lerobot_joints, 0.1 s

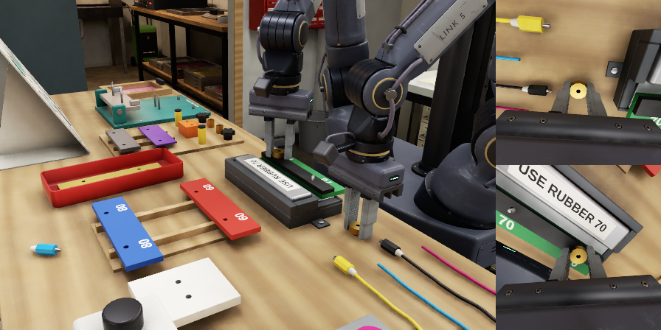R joints -58 22 -31 117 -8 54 173, 339 -70 922, 0 0 -100, 65 -76 0, 26. L joints -52 20 -43 126 -9 43 19, 334 158 874, 0 0 -100, 2 -100 0, 24. Torso joints 446. Base. Camera 786 613 1243, -44 -80 -40, -88 48 1
{"right_j1.pos": -58.0, "right_j2.pos": 21.8, "right_j3.pos": -30.9, "right_j4.pos": 116.9, "right_j5.pos": -8.2, "right_j6.pos": 54.1, "right_j7.pos": 172.7, "right_grip.pos": 23, "left_j1.pos": -52.3, "left_j2.pos": 20.2, "left_j3.pos": -42.6, "left_j4.pos": 126.4, "left_j5.pos": -9.0, "left_j6.pos": 42.9, "left_j7.pos": 19.1, "left_grip.pos": 22, "t1.pos": 446.4, "forward.pos": 0.0, "left.pos": 0.0, "turn_left.pos": 0.0}

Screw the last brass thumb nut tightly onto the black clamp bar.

{"right_j1.pos": -57.9, "right_j2.pos": 21.8, "right_j3.pos": -30.9, "right_j4.pos": 116.8, "right_j5.pos": -8.2, "right_j6.pos": 54.3, "right_j7.pos": 172.7, "right_grip.pos": 34, "left_j1.pos": -52.3, "left_j2.pos": 20.2, "left_j3.pos": -42.6, "left_j4.pos": 126.4, "left_j5.pos": -9.0, "left_j6.pos": 42.9, "left_j7.pos": 19.1, "left_grip.pos": 0, "t1.pos": 446.4, "forward.pos": 0.0, "left.pos": -0.1, "turn_left.pos": 0.0}
